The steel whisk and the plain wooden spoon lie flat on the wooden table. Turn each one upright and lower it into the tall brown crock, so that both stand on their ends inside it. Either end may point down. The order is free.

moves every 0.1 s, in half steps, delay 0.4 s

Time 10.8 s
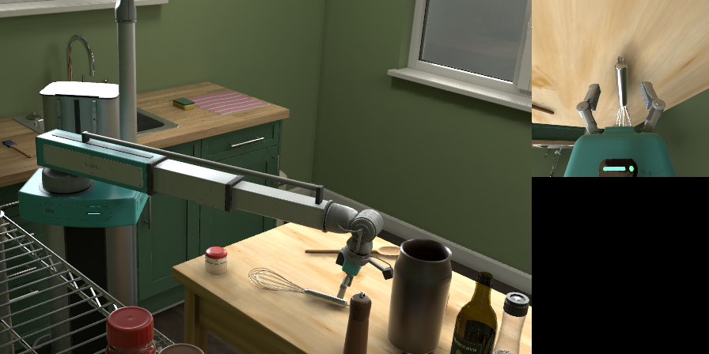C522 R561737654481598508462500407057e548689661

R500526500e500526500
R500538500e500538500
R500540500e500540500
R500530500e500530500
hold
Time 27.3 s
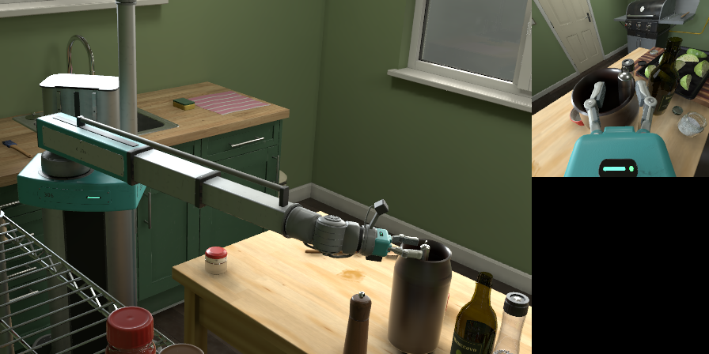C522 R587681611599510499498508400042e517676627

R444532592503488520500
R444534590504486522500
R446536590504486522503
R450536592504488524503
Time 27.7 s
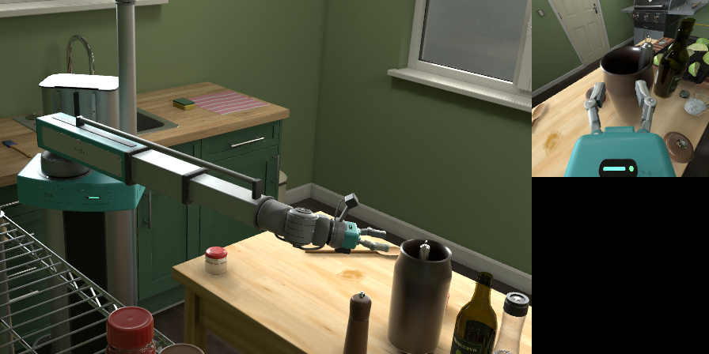C522 R572685625598518506504509401042e503676639

R451538594502488526503
R451540594502488526500
R453540594502488528500
R455542595502488530500
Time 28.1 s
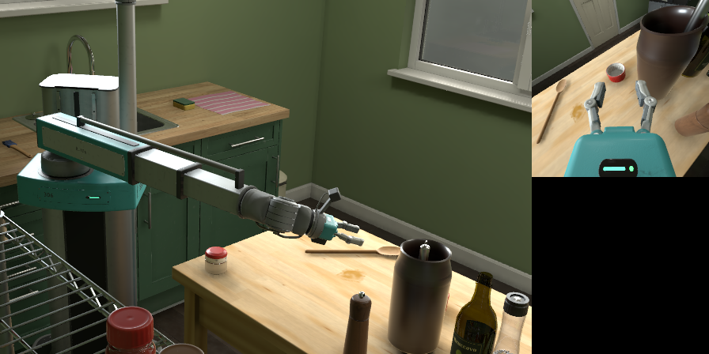C522 R560692645593533515512513402044e494676654

R456542593500490530500
R459542595500490532500
R463542595498490534500
R467544595497490536500
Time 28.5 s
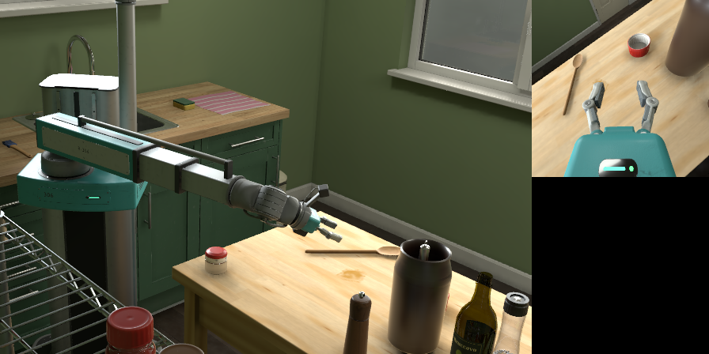C522 R550701665583550523517517403046e488676669

R469544594495492536500
R474540590493494537500
R482536585491494537500
R492534581489496537500
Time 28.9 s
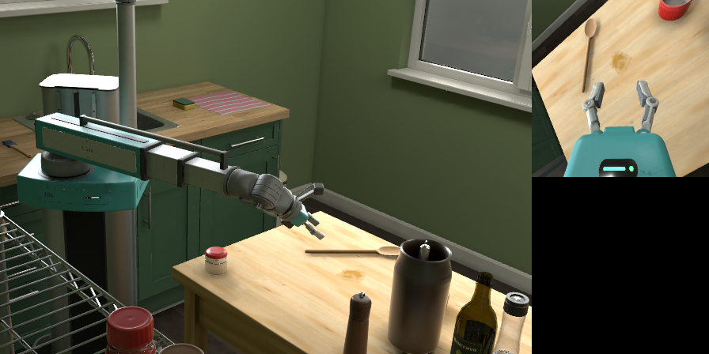C522 R541710686567569528519521404046e487676686

R499530574487498537500
R509526568484500535500
R518522561482502533500
R530518558478504532500
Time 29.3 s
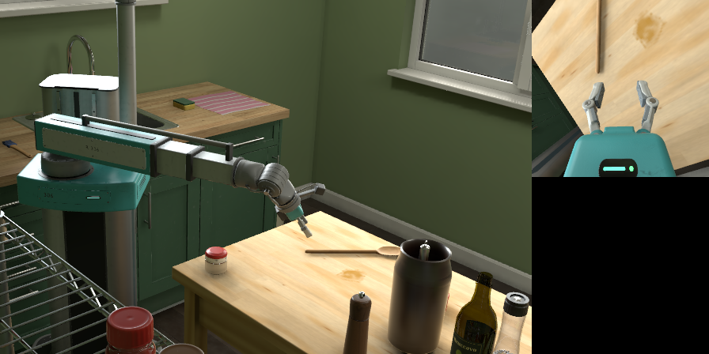C522 R537718705545585526517520404046e493676703

R536514552478504528500
R535508540481504521500
R530504526485504515500
R517500513493504509500
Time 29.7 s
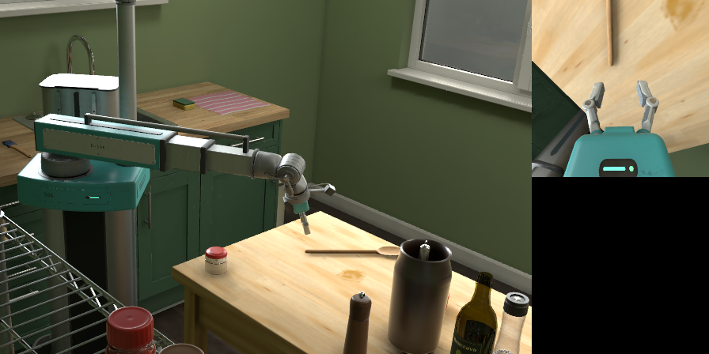C522 R539723719522597514512512401046e507676720

hold
hold
R500500500
R500510500e500510500
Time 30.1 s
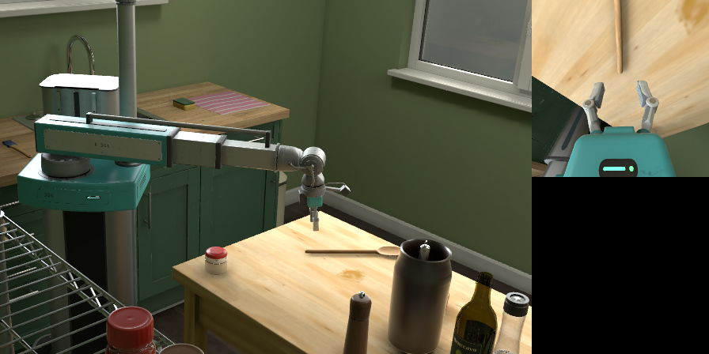C522 R546725727508600500508500400046e518676730

R500526500e500528500
R500544500e500540500
R500552500e502546500
R500552500e500546500
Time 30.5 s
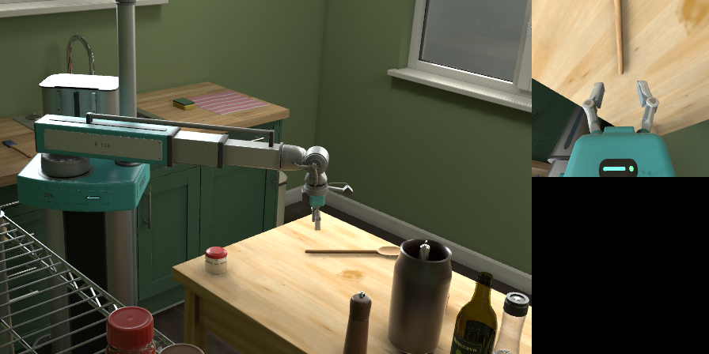C522 R546725727507600501507500400046e518677730

R500544500e500544500
R500528500e500528500
hold
hold
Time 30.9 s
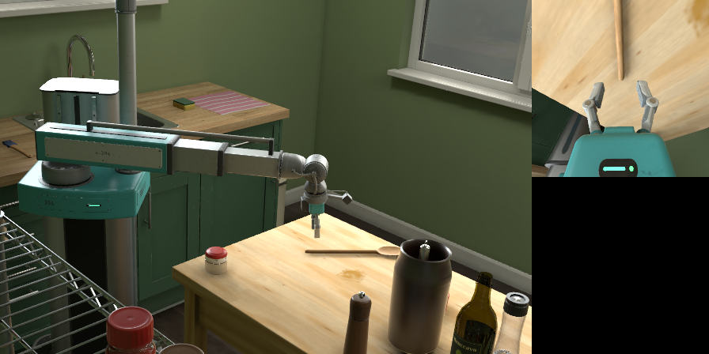C522 R546734727507600501507500400046e518686730

hold
hold
hold
R500510500e500510500
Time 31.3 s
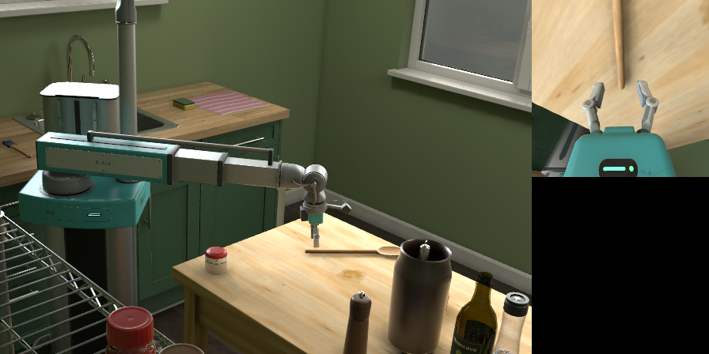C522 R546739727507600501507500400046e518690730

R500526500e500526500
R500538500e500538500
R500538500e500538500
R500524500e500526500
hold
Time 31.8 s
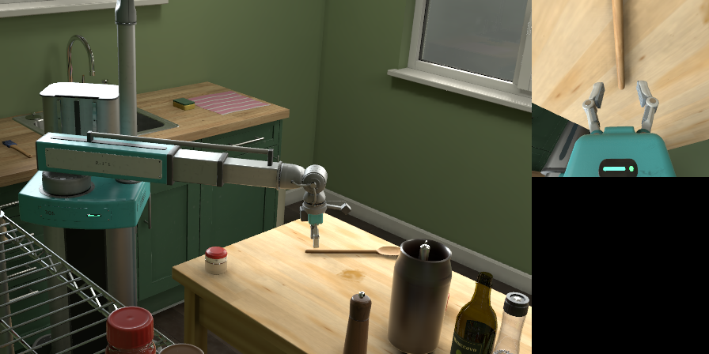C522 R546741727507600501507500400046e518692730

hold
hold
hold
R496500496
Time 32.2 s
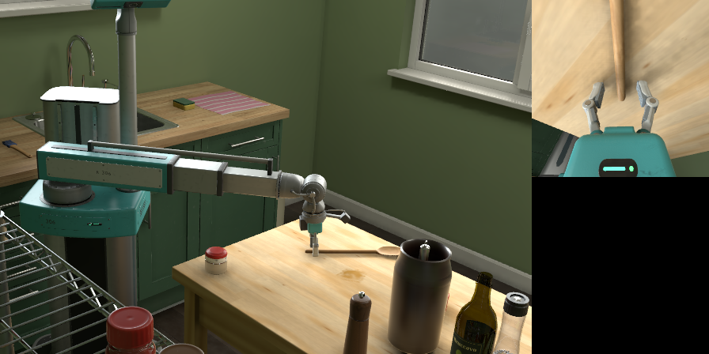C522 R546747727507600501507500400046e518698730

R492500495500500500460
R492500497500500500460
R496500500500500500460
R500500500500500500460
R500500500500500500464
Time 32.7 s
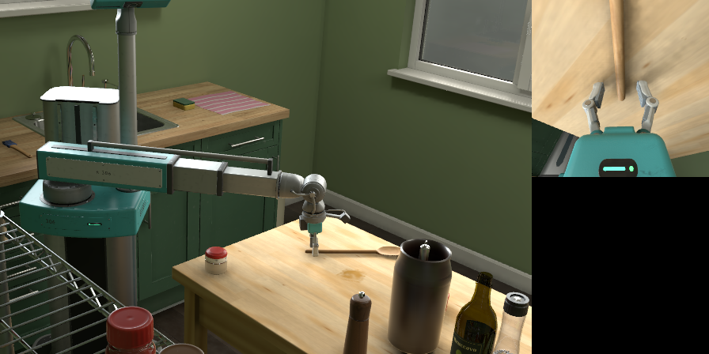C522 R546746726507600501507500400046e517698729

hold
R500500500
hold
hold
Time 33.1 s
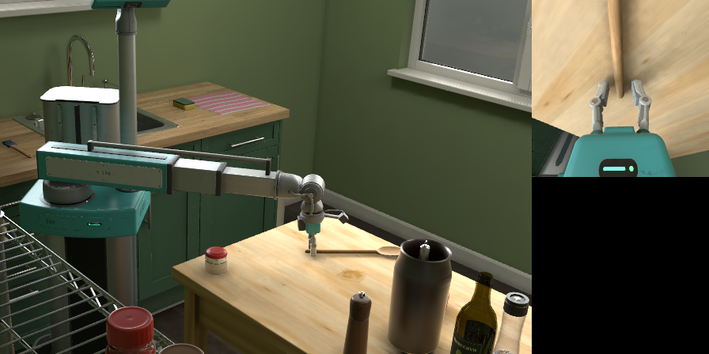C522 R545746726507600501507500400023e517698729

hold
hold
hold
R500498500
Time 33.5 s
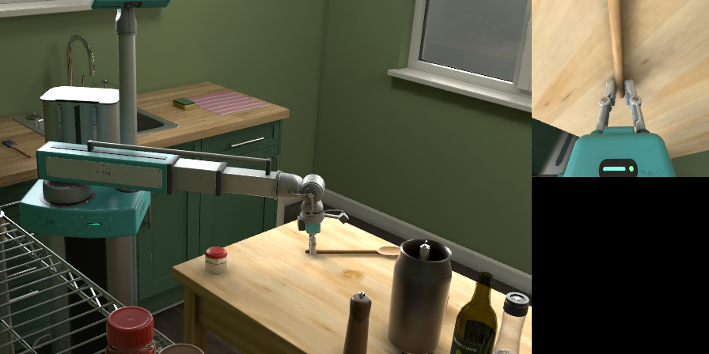C522 R545746726507600501508500400011e517698729

R500494500
R500486500e500486500
R500478500e500478500
R500470500e500470500
R500462500e500464500
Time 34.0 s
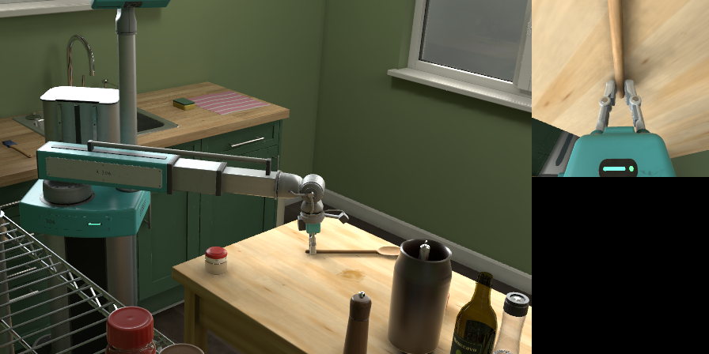C522 R545746726507600501507500400011e517697729

R500454500e498458500
R500450500e498456500
R500444500e498454500
R500442500e498456500
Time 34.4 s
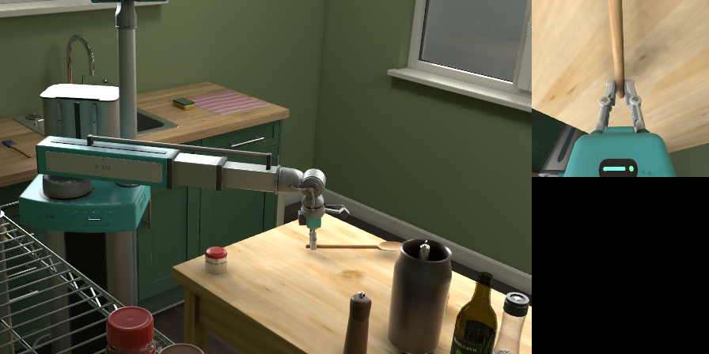C522 R545740726507600501507500400011e517691729

R498442500e498456500
R500442500e498456500
R500444500e500456500
R500440500e500456500
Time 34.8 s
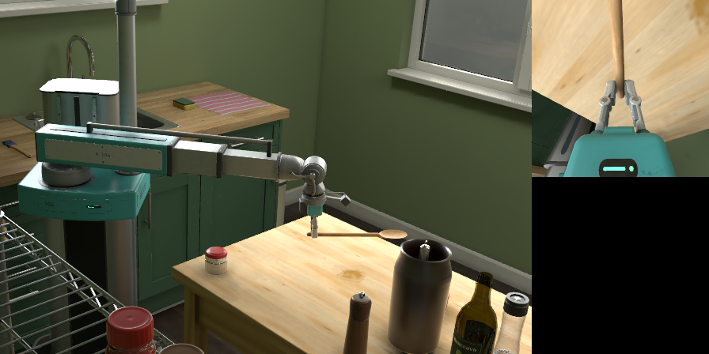C522 R545730726507600501507500400011e517681729

R500440500e498456500
R500440500e500456500
R500442500e500456500
R500440500e498456500
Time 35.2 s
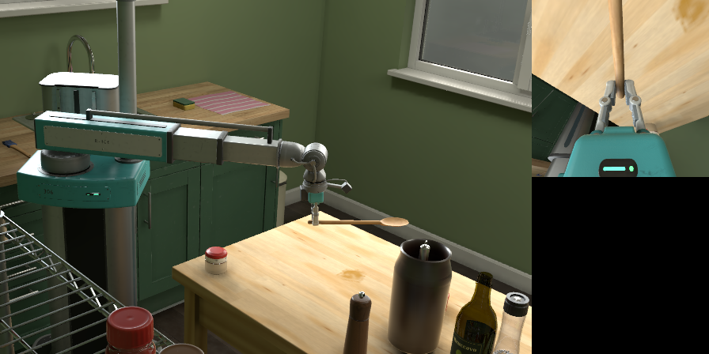C522 R545720726507600501507500400011e517671729

R500440500e498456500
R500440500e498456500
R500442500e498456500
R498442500e498456500
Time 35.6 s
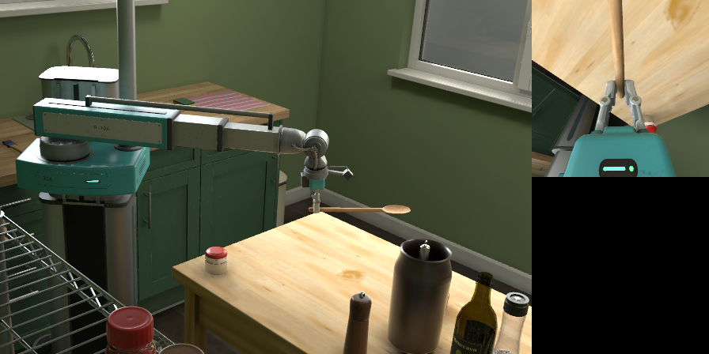C522 R545710726507600501507500400011e517661729

R498442500e498456500
R500442500e500456500
R500442500e500456500
R500440500e500456500
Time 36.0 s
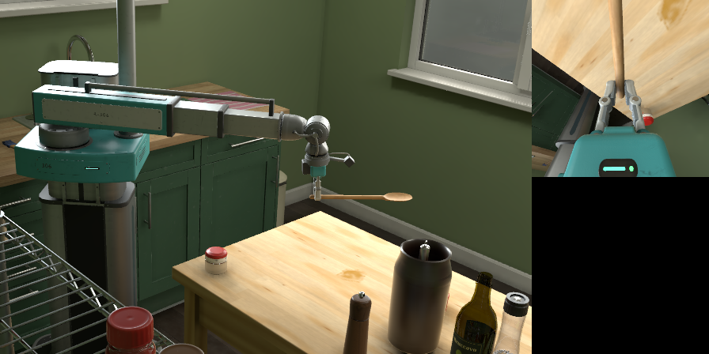C522 R545700726507600501507500400011e517651729

R500442500e500456500
R500440498e500456500
R500442498e500456500
R500442500e500456500
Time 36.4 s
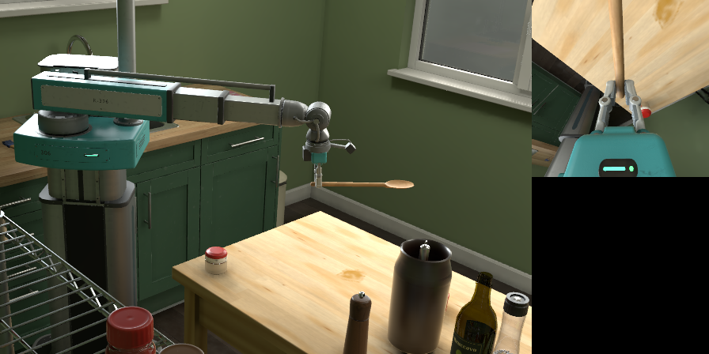C522 R545690726507600501507500400011e517641729

R500442500e500456500
R500442500e500456500
R500444500e500456500
R500442500e500456500
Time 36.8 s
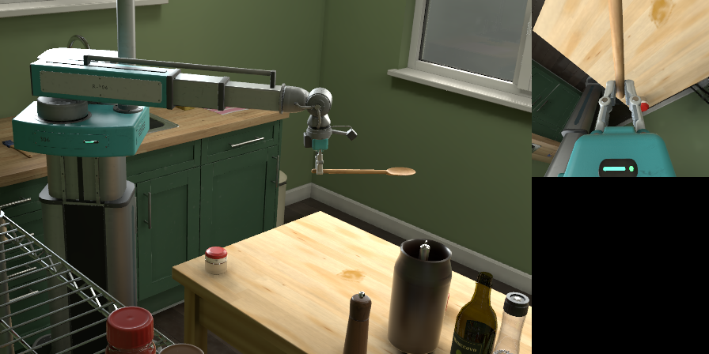C522 R545680726507600501507500400011e517631729

R500444500e500456500
R500450500e500456500
R500458500e500458500
R500468500e500470500
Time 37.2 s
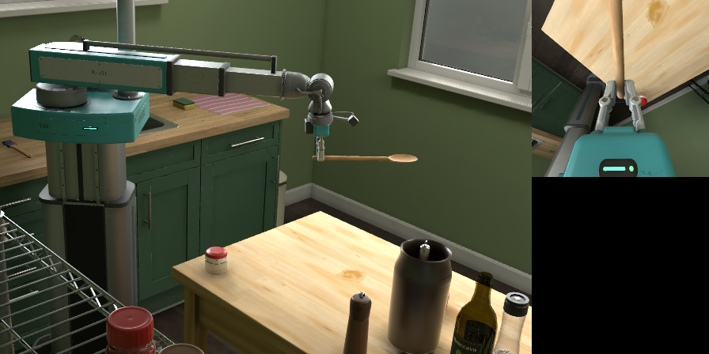C522 R545670726507600501507500400011e517621729

R500480500e500482500
hold
R500498500
hold
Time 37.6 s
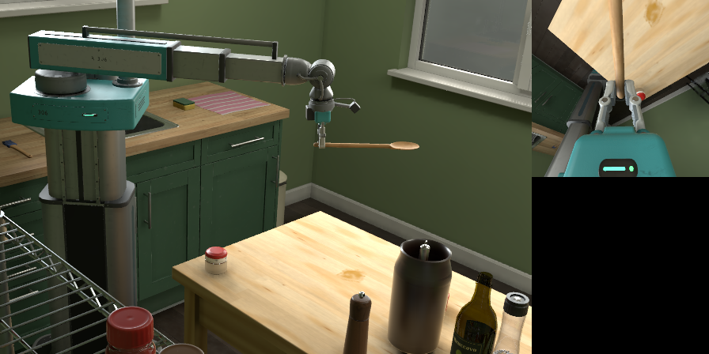C522 R545661726507600501507500400011e517613729

hold
R499498488492494501500
R500498476484488499500
R504496466478482502500
R505496460474480502500
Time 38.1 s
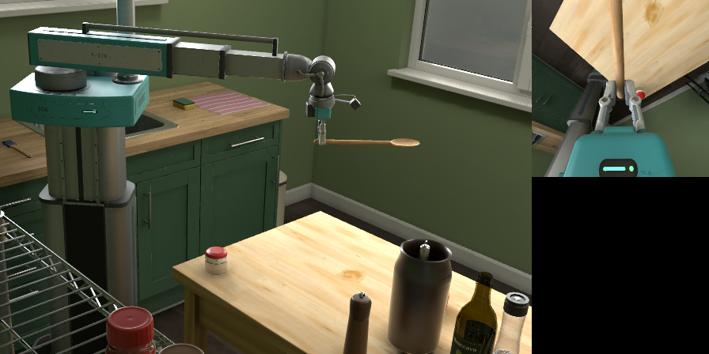C522 R545660726507600501507500400011e517612729

R507494455472478504500
R507490455470478504500
R509488457470478504500
R511486459472476506500
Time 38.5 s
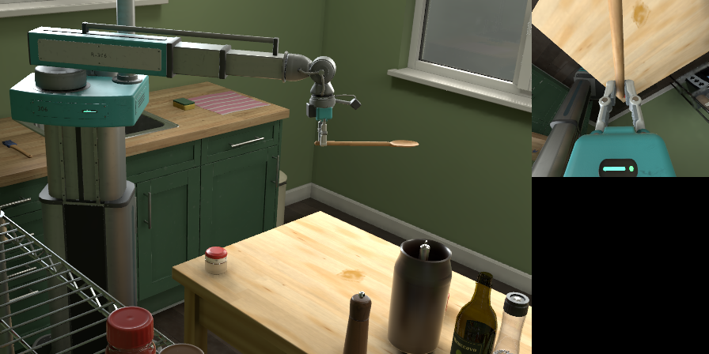C522 R546660719507599487519486403011e518611729

R511484459472478508500
R513482459471478508500
R515480461473478510500
R517478463473480510500
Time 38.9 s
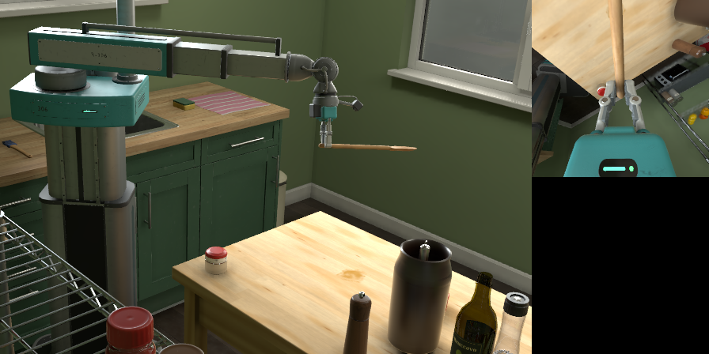C522 R548658710507594467536467413011e520611729

R519476463473480512500
R521474462471480512500
R524472464471480514500
R524472466473480514500
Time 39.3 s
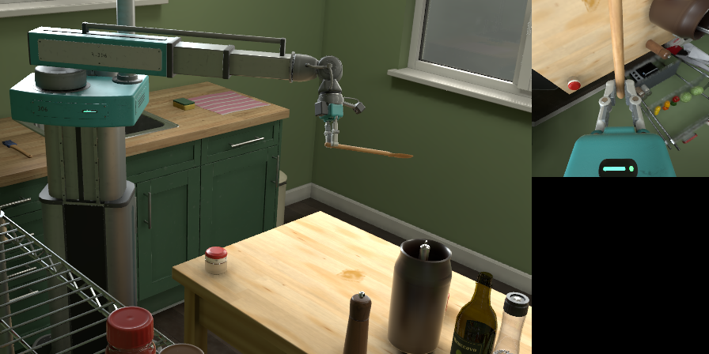C522 R551654701506586450552454428011e523611729

R526470468473482514500
R528468466473482516500
R532468468473482516500
R534466470471482518500
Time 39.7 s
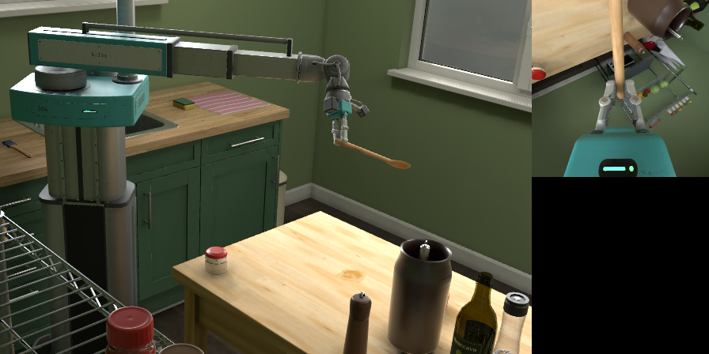C522 R556648694507575434567448447011e528611729

R536464469471484518500
R538462469471486518500
R540464471473486518500
R544462471473486520500
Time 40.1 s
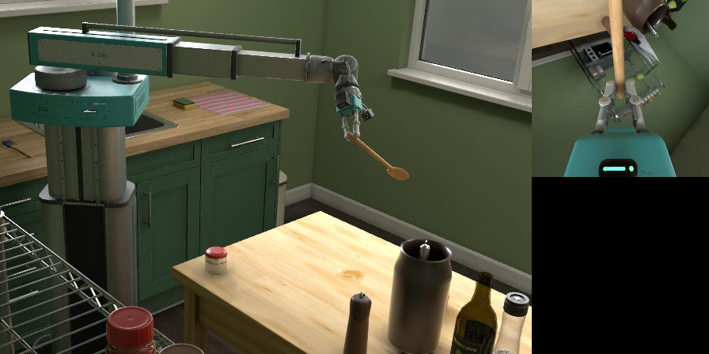C522 R562641687508561421579449468011e534611728

R548460469471488522500
R550460466471490522500
R554460464471492522500
R555458462473492522500
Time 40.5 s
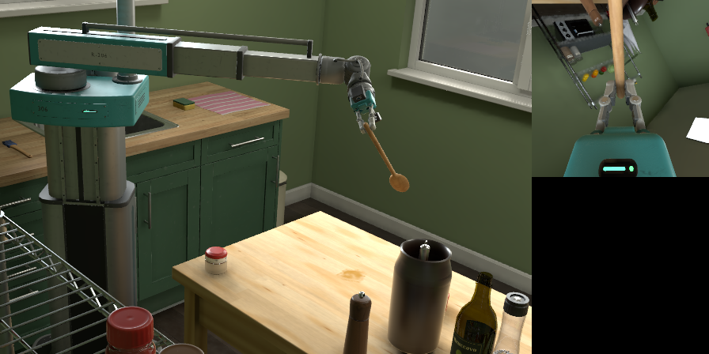C522 R571634680509545411589456487011e542611727

R559458456471494522500
R560458448472496524500
R559460434474498524500
R554462420475500522500
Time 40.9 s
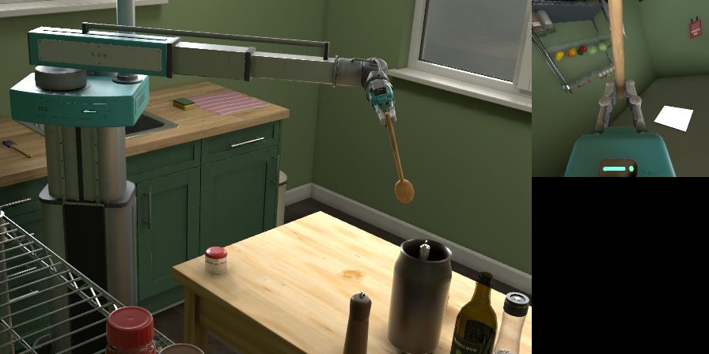C522 R583625673508528404596471500011e554611722

R546468411481504517500
R533474403485506515500
R521480398489508511500
R509486401493508509500
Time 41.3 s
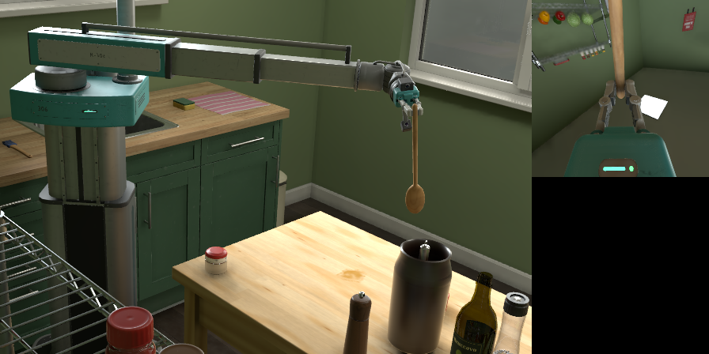C522 R595617659507510401599489505011e568611711

R500490418494508504500
R496494440496506502500
R498496470
hold
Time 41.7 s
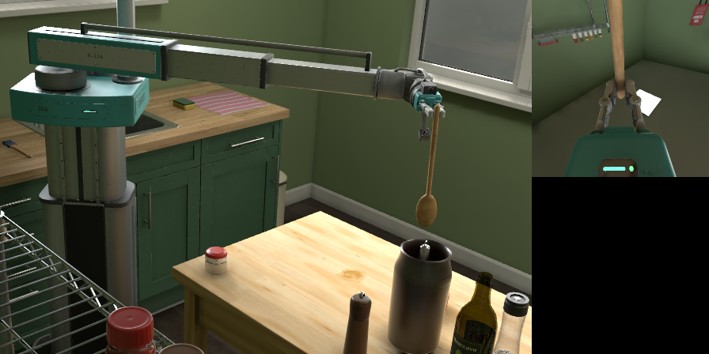C522 R601613637500502400600498500011e576611692

hold
hold
hold
hold
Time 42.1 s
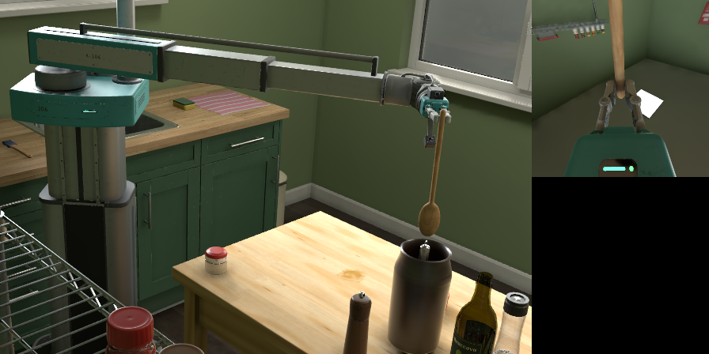C522 R600612629498500400600499498011e577611685

R498504500
R498512500e500514500
R500522500e502522500
R502532500e502532500
R500540500e502540500
R500548500e500544500
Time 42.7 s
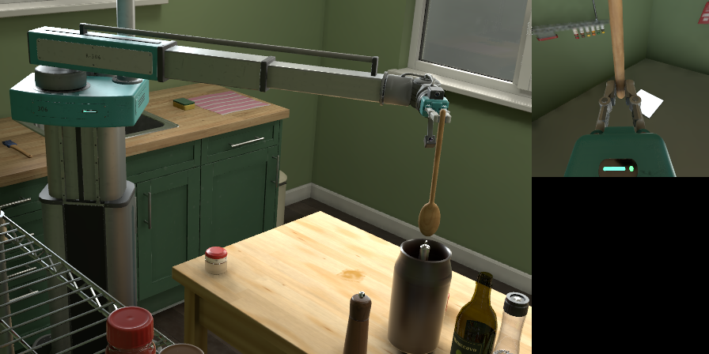C522 R600612629498500400600499498011e577613685

R500554500e500544500
R500556500e500544500
R500554500e500544500
R498554500e500544500
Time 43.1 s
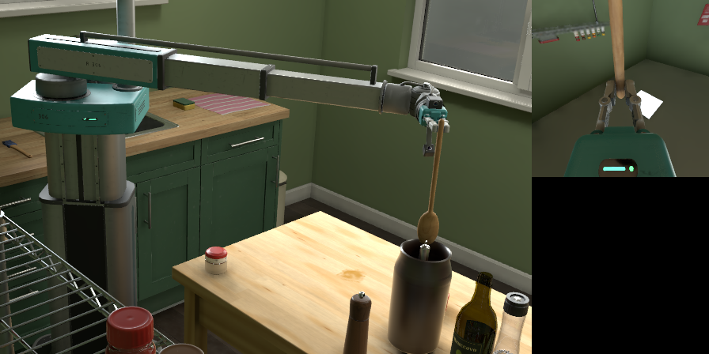C522 R600620629498500400600499498011e577621685

R498550500e500544500
R500548500e500544500
R500548500e502544500
R500550500e502544500
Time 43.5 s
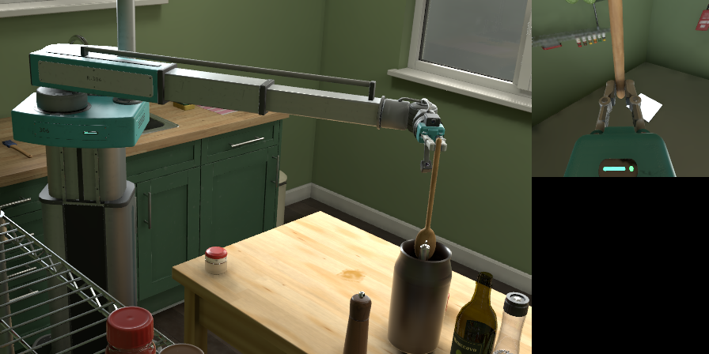C522 R600631629498502400600499498011e577631685

R500550500e502544500
R500550500e502544500
R500552500e500544500
R500552500e500544500
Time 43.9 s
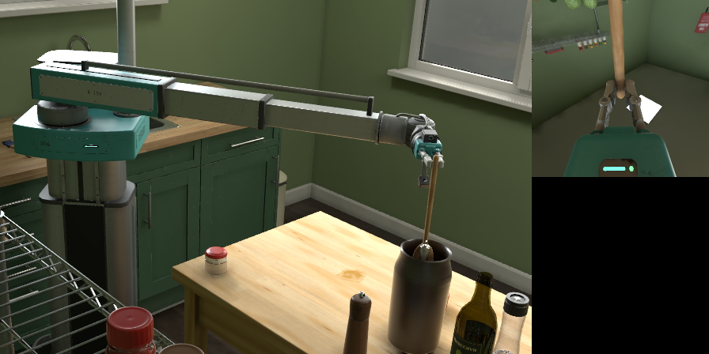C522 R600641629498502400600499498011e577641685

R500550500e500544500
R500550500e500544500
R498550500e500544500
R500548500e500544500
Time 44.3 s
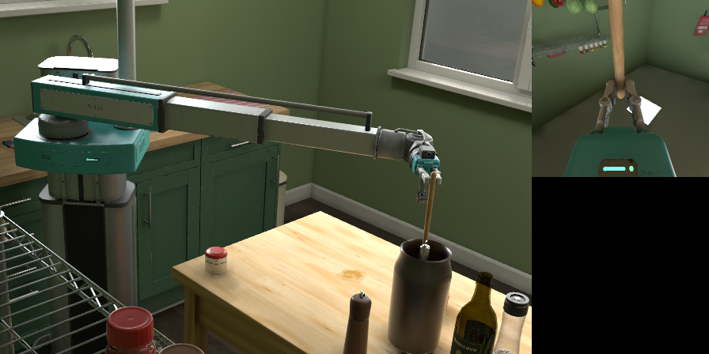C522 R600651629498502400600499498011e577651685

R500550500e502544500
R500550500e502544500
R500552500e500544500
R500550500e500544500
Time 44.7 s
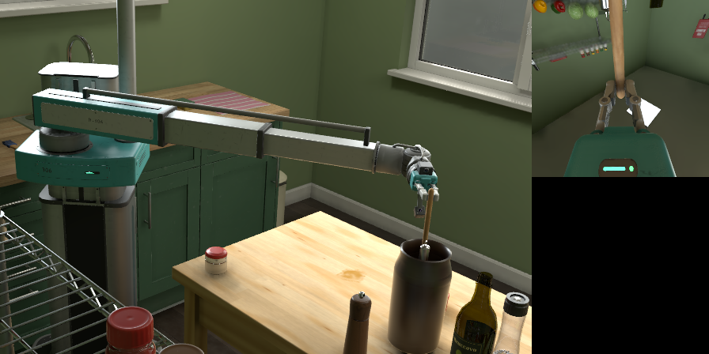C522 R600661629498502400600499498011e577661685

R500544500e500544500
R498534502e500542502
R498522502e500528502
R500512500e502512500
